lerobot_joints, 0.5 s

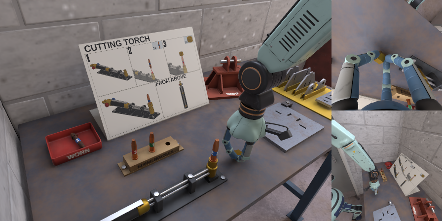R joints -12 15 128 -4 27 -88, 341 76 31, 0 0 -100, -23 97 0, 11, tips 0 -28 147, 4 2 145, -8 4 146. Torso joints 227. Base. Camera -10 422 497, 77 -28 -58, -32 -95 2
{"j1.pos": -11.7, "j2.pos": 15.4, "j3.pos": 127.9, "j4.pos": -4.2, "j5.pos": 27.0, "j6.pos": -88.2, "grip.pos": 8, "thumb_x.pos": 0.0, "thumb_y.pos": -27.8, "thumb_z.pos": 146.9, "index_x.pos": 3.9, "index_y.pos": 2.0, "index_z.pos": 144.8, "middle_x.pos": -7.6, "middle_y.pos": 3.8, "middle_z.pos": 146.2, "t1.pos": 226.7, "forward.pos": 0.0, "left.pos": 0.0, "turn_left.pos": 0.0}

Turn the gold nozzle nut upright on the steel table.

{"j1.pos": -11.7, "j2.pos": 14.9, "j3.pos": 127.8, "j4.pos": -4.1, "j5.pos": 27.7, "j6.pos": -88.2, "grip.pos": 7, "thumb_x.pos": 0.0, "thumb_y.pos": -26.4, "thumb_z.pos": 146.5, "index_x.pos": 4.9, "index_y.pos": 3.0, "index_z.pos": 144.8, "middle_x.pos": -5.2, "middle_y.pos": 2.8, "middle_z.pos": 145.0, "t1.pos": 226.7, "forward.pos": 0.0, "left.pos": 0.0, "turn_left.pos": 0.0}
